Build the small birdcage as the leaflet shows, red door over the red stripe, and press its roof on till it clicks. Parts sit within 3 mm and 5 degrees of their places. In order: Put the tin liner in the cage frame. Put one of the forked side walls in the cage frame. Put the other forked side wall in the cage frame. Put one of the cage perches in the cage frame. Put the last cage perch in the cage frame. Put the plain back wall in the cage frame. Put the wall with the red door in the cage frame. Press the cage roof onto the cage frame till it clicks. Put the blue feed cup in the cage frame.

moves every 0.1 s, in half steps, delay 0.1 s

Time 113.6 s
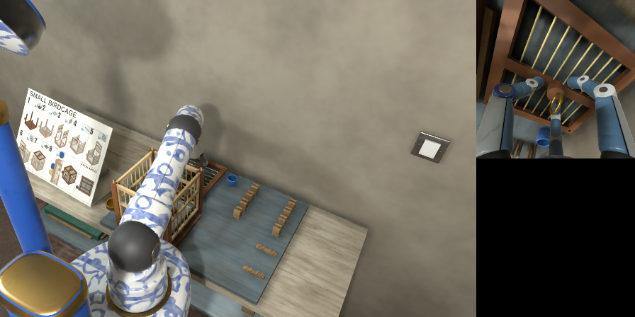C540 R478765538500600499545501589044t500470647i526515647m474515646e478664467

hold
Rt500503500i498498500m502499500
Rt500505500i496497500m504498500
Rt500505500i496497500
Rt500505500i495498500m504498500
Rt500505500i495498500m504498500
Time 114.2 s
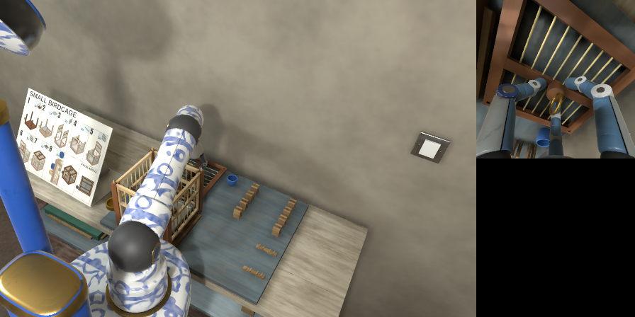C540 R478765538500600500545501589036t500475647i522513647m477514646e478664467

Rt500505500i495498500m504498500
Rt500505500i496497500m504498500
Rt500505500i496497500m504497500
Rt500500499i498498500m504497500
Rt500502499i498499499m500499500
Rt500516492i481489489m517490490
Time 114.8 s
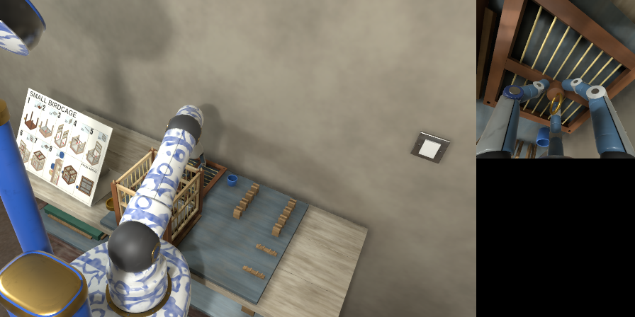C540 R478765538500600500545501589025t500479647i517510647m482510647e478664467

Rt500529483i467481474m532482476
Rt500536475i459476461m540477463
hold
Rt500534477i461476463
hold
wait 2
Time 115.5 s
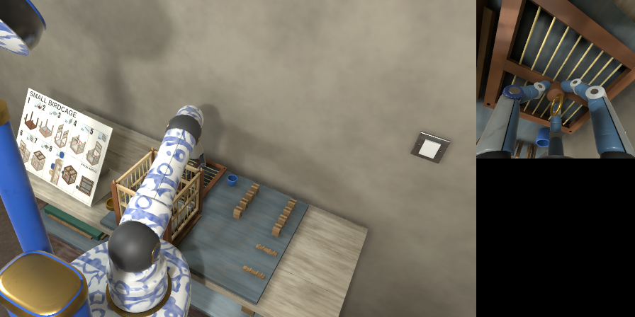C540 R478765538500600500545501589020t500483645i515509646m484510646e478664467

hold
R499498498
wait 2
R500498500
hold
R500494500
R502482503
R503466505
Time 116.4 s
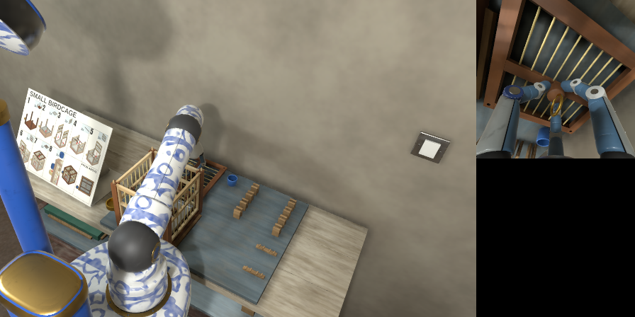C540 R478764538500600499545501589020t500483645i515509646m484510646e478663467

R499444503
R494424497e503456485
R492406493e502446480
R493394495e497446479
R496386498e495450480
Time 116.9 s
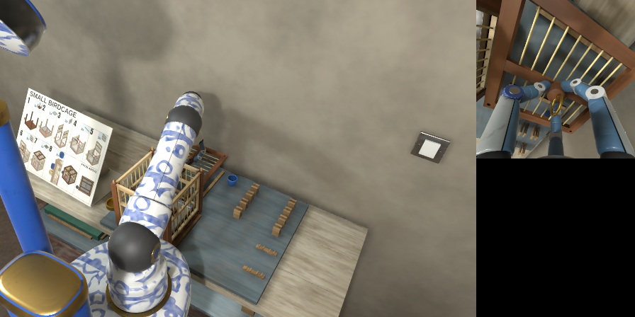C540 R477746538500600500545500589020t500483645i515509646m484510646e478654464

R500384500
R504384495
R505388485
R503392468
R495402447t500533478m539476463
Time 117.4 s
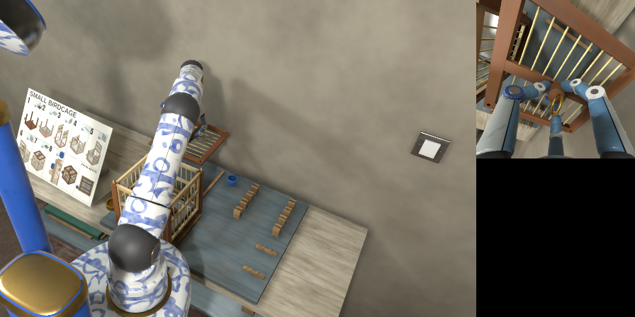C540 R478717537500600500545500589020t500483645i515509646m484510645e477641457

R483422427
R475442408
R467464399
R464480394
R459494392497500502500
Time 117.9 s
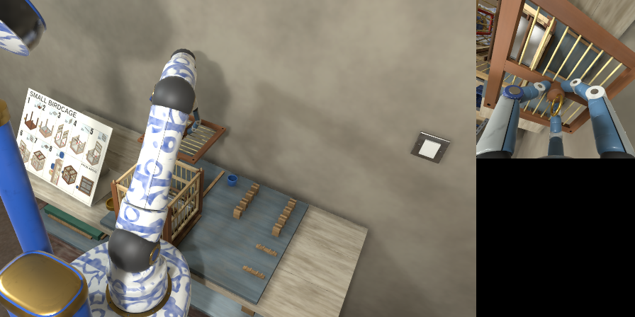C540 R472701515500600501545499589020t500483645i515509646m484510645e475620438

R459502392
R460512398
R461520407
R466526425
R473526441
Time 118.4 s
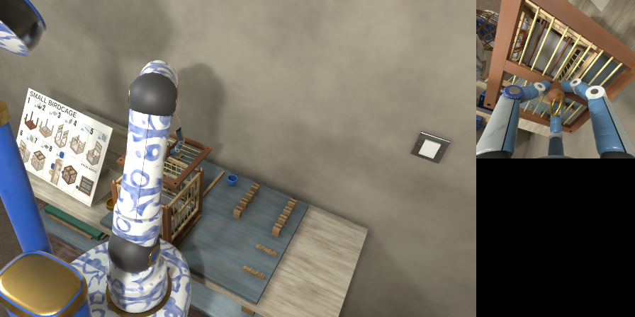C540 R461704490499600500545500589020t500483645i515509646m484510645e468607417

R483526462
R492524477
R496516489i460477463
hold
hold
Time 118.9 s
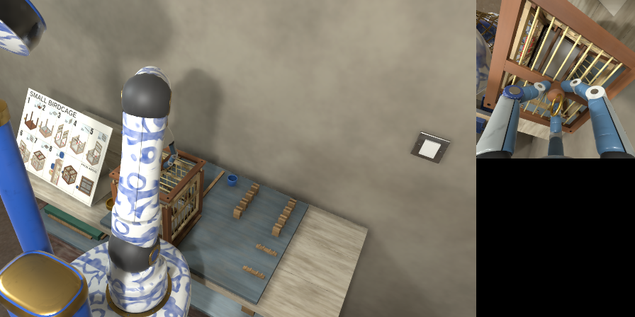C540 R458709482499600499545501589020t500483645i515509646m484510645e466605413

hold
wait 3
R500504500
R500510500501500497500
R497514499501502497500
R497514499502502499500
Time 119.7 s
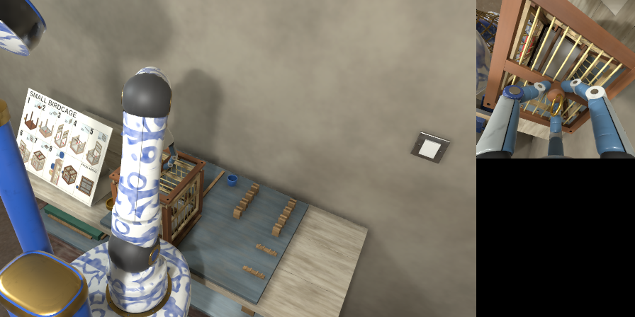C540 R458711482500600499545501589020t500483645i515510646m484510645e466605413

hold
Rt500532479m540477462
hold
hold
hold
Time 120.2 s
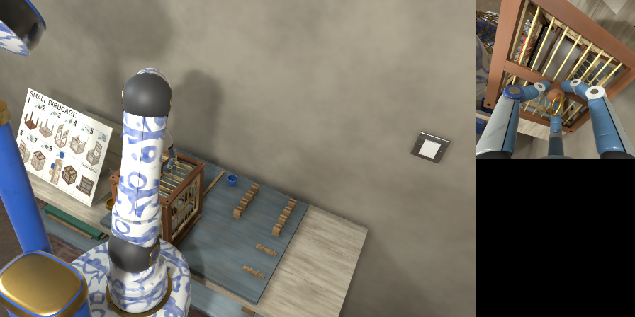C540 R457712482500600500546500589020t500483645i515509646m484510645e466605414

hold
hold
R500500500500502500500
R500500500502504499500
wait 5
R499500498499500503500
R499504498
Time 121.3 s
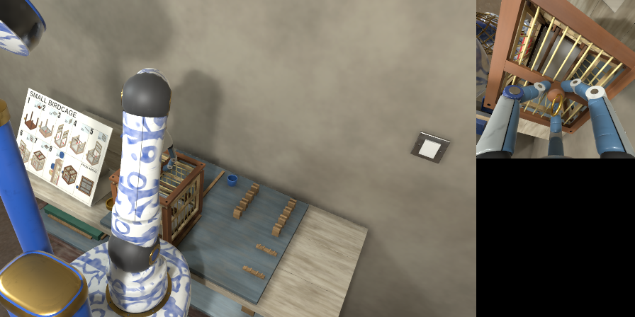C540 R457712482501600501547499588020t500483645i515509646m484510645e466605414

R500508500
R500510500
R499512498
R499512498
R500508500
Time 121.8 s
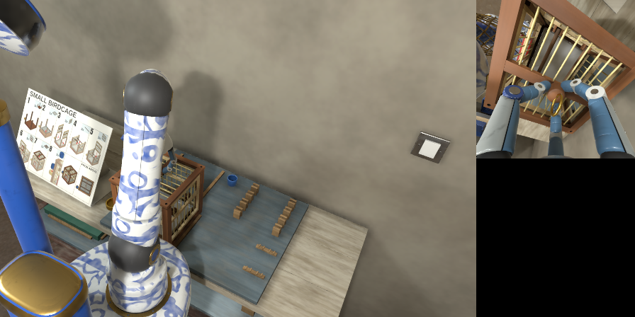C540 R457715482499600500547500588020t500483645i515509646m484511645e466606415

R500506500
hold
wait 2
R500504500
R500510500
R500514500
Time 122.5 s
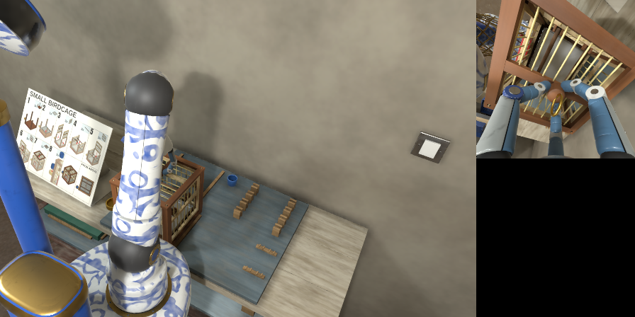C540 R457716482500600500547500588020t500483645i515509646m484511645e466606416

R500520500
R500524500t500533477m539476464
R500526500
hold
hold
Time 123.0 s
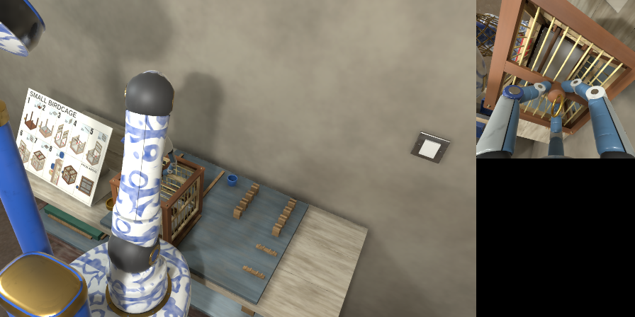C540 R457717482499600501547500588020t500484644i515510646m484511645e467606417

R500516500
R500508500
R500502500
R500494500
hold
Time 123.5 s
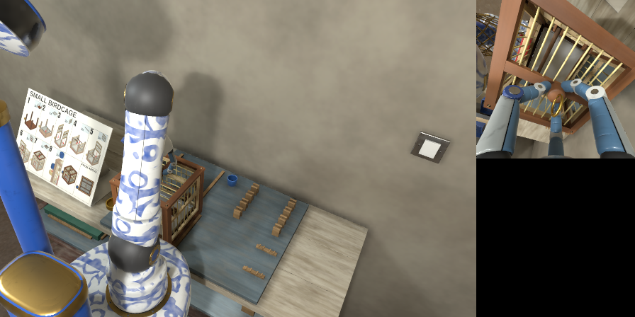C540 R457716482500600500547500588020t500484645i515510646m484511645e466606416

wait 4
Rt500518490i477486485m523486486
Rt500499500i499500500m501500500
Ri501500500m499500500
Rt500499500i501501500m499501500
Rt500499499i501500499m499500499
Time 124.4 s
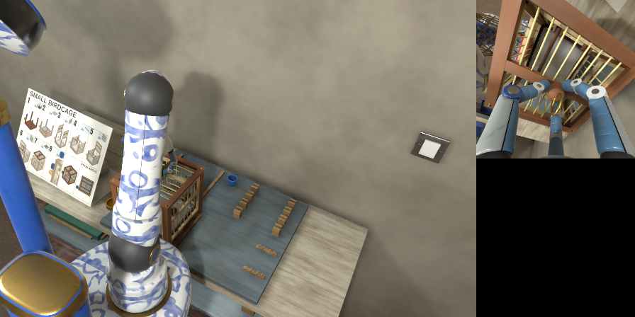C540 R457716482500600500547500588024t500481646i517511647m482512646e466606416

Rt500498499i501501499m499501499
Rt500493501i506503500m495502500
Rt500493501i506503500m494503500
Rm496501501
Rt500497501
